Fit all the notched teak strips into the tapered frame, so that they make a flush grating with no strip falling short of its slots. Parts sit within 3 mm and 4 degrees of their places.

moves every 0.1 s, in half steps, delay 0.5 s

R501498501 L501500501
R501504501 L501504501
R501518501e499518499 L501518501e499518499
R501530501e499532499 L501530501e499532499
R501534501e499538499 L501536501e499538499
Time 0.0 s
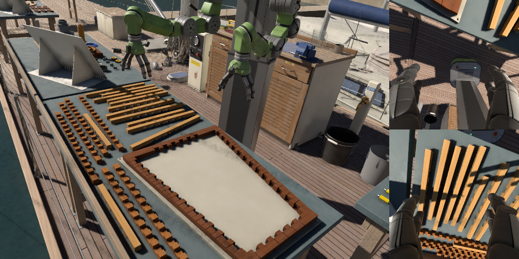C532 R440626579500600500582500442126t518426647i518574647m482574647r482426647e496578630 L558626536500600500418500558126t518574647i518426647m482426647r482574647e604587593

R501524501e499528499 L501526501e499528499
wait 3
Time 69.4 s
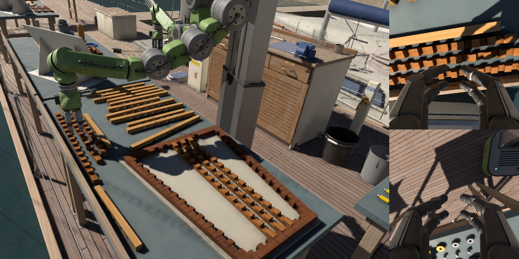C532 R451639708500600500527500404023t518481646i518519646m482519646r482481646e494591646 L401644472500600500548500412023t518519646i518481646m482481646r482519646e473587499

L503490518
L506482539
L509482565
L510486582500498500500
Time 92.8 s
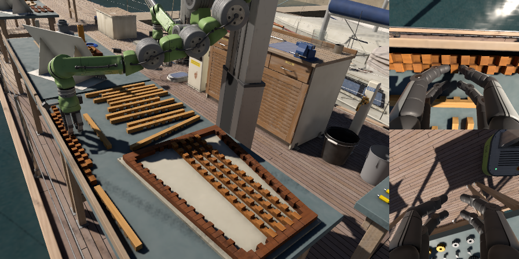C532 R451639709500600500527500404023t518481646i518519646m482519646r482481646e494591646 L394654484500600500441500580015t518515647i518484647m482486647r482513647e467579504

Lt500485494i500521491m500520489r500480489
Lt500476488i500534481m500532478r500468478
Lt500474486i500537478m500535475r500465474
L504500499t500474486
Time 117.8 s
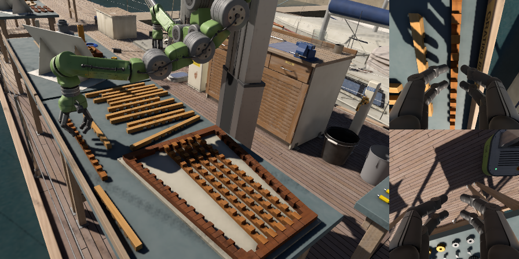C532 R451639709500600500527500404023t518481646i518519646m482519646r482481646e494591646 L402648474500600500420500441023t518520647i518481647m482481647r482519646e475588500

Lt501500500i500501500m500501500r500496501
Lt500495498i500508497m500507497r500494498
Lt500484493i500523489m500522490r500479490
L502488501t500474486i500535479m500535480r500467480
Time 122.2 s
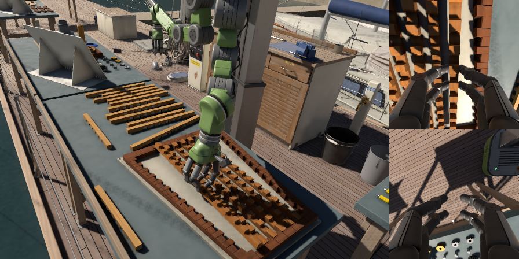C532 R451639708500600500527500404023t518481646i518519646m482519646r482481646e494591646 L516646407489599491419486443011t518513646i518486646m482486646r482514646e533604487

L501506502
L499510502
L500510500
L499508502
L498506506
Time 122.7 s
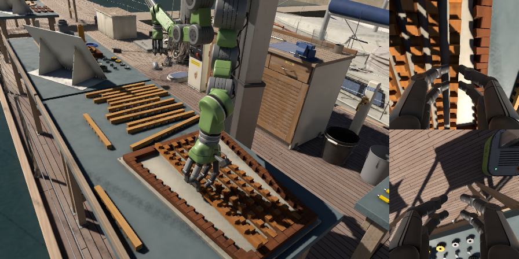C532 R451639708500600500527500404023t518481646i518519646m482519646r482481646e494591646 L516646407490599491419486442011t518513646i518486646m482486646r482514646e533604487

L498504508
L498504506501500502500
L501502504
L503504503502500499500
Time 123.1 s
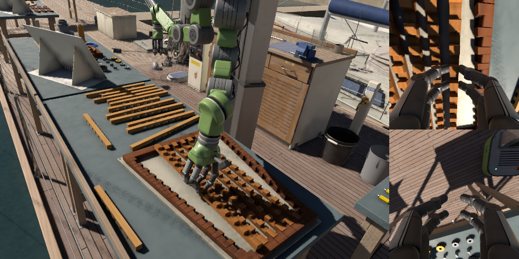C532 R451639708500600500527500404023t518481646i518519646m482519646r482481646e494591646 L516648407490599491419486442011t518513646i518486646m482486646r482514646e533605487

L503506503504500495500
L502506501507500490500
L501506498510500486500
L499510498510500486500
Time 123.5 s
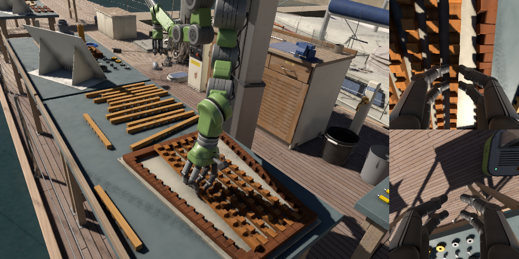C532 R451639708500600500527500404023t518481646i518519646m482519646r482481646e494591646 L515649408489599491419486442011t518513646i518486646m482486646r482514646e533606488

L499510498507500490500
L500504500504500495500
hold
hold
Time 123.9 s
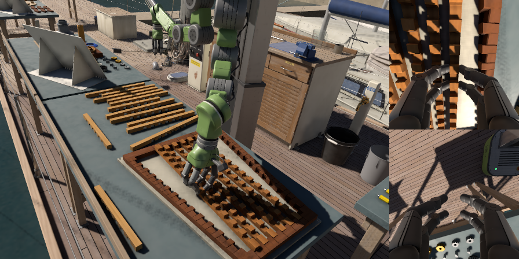C532 R451639708500600500527500404023t518481646i518519646m482519646r482481646e494591646 L515651408492600494419490442011t518514646i518486646m482487646r482514646e533605486

L502502501t500481491i501528485m501527486r501473486
Lt500494498i500509497m500509497r500491497
L500500500t500501500i500499500m500499500r500501500
Lt500501500r500501500
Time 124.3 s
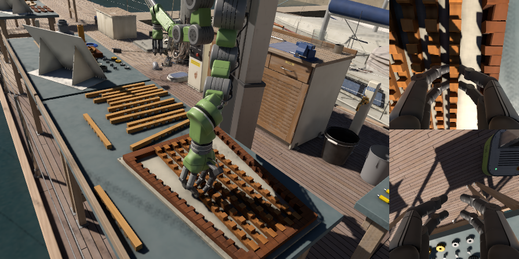C532 R451639708500600500527500404023t518481646i518519646m482519646r482481646e494591646 L515652408500600500419500442011t518513646i518486646m482487646r482514646e530603483

L500498500t500502500i500498500m500498500r500501500
L500492500i500498500m500498500r500502500
L495472505t500502500i500498500m500498500r500502500
L484452512i500498499
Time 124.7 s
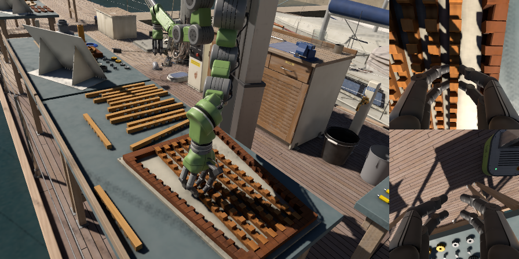C532 R451639708500600500527500404023t518481646i518519646m482519646r482481646e494591646 L515652408500600500419500442013t518515646i518486647m482486646r482515646e530603482

L453454533m500498500
L425470553t500501500i500498500r500501500
L409482566t500501500r500501500
L406486567t500501500r500501500
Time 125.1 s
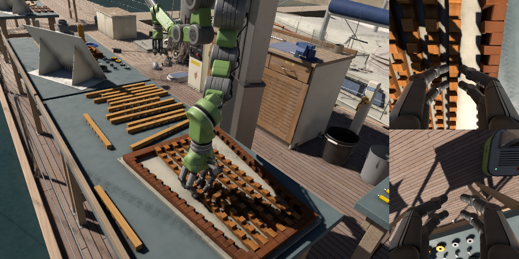C532 R451639708500600500527500404023t518481646i518519646m482519646r482481646e494591646 L515651408500600500419500442018t518517647i518483647m482483647r482517646e530602482

L408490568t500501500r500501500
L408492568
L408494568
L409496570
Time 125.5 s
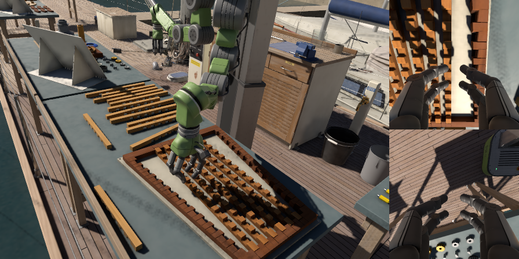C532 R451639708500600500527500404023t518481646i518519646m482519646r482481646e494591646 L503643416500600499419500442021t518518647i518481646m482481647r482518646e527600486

L409496570
L409498570
L409498572
L411500572
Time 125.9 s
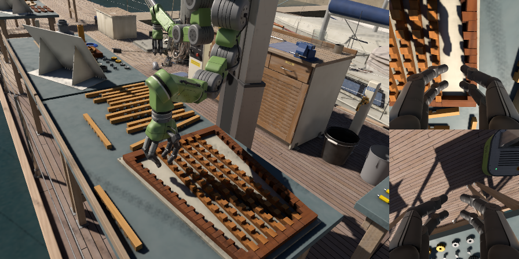C532 R451639708500600500527500404023t518481646i518519646m482519646r482481646e494591646 L483641430500600499419500442023t518519647i518481646m482481647r482519646e522601493

L411500572
L413500573501498502500
L413502573
L415506574
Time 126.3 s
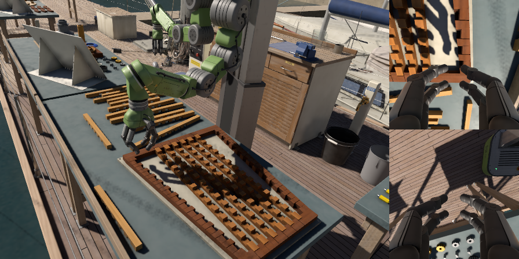C532 R451639708500600500527500404023t518481646i518519646m482519646r482481646e494591646 L464641445501600499419500442023t518519647i518481646m482481647r482519646e515602498

L415508574
L418510570
L431510559
L450508544
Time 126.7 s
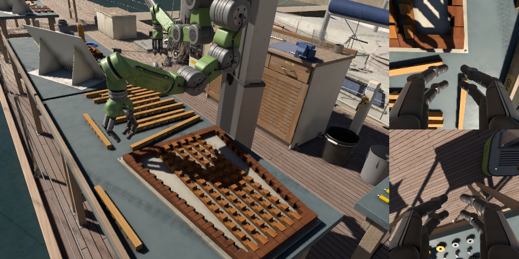C532 R451639708500600500527500404023t518481646i518519646m482519646r482481646e494591646 L445641460500600499419500441023t518519647i518481646m482481647r482519646e507602501

L475504522
L494500507
hold
L505498497502500501500
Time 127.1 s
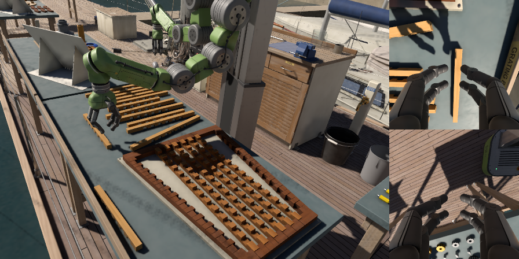C532 R451639708500600500527500404023t518481646i518519646m482519646r482481646e494591646 L427643476500600500419500441023t518519647i518481646m482481647r482519646e496602505

hold
hold
L490512512
L480526526
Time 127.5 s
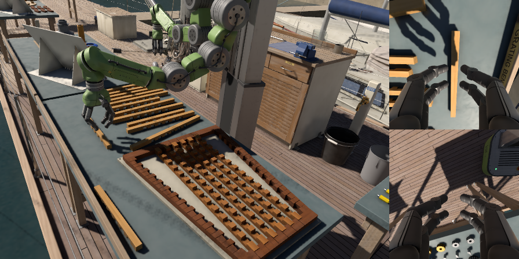C532 R451639709500600500527500404023t518481646i518519646m482519646r482481646e494591646 L421644480500600500419500441023t518519647i518481646m482481647r482519646e491601506

L477534531
L480538528
L489536518
L498528506t500497500i500502500m500503500r500498500
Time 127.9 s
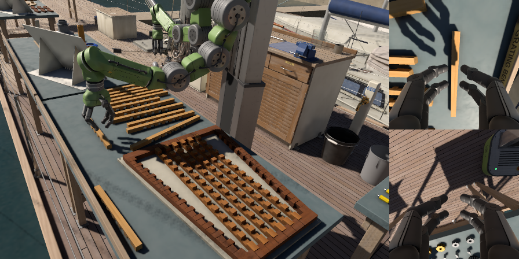C532 R451639708500600500527500404023t518481646i518519646m482519646r482481646e494591646 L421644480500600500419500441023t518519647i518481646m482481647r482519646e491601506

L502516499t500495500i500505500m500505500r500495500
Lt500495500m500505500
Lt500495500i500505500m500505500r500495500
L504500499t500499500i500501500m500501500r500499500
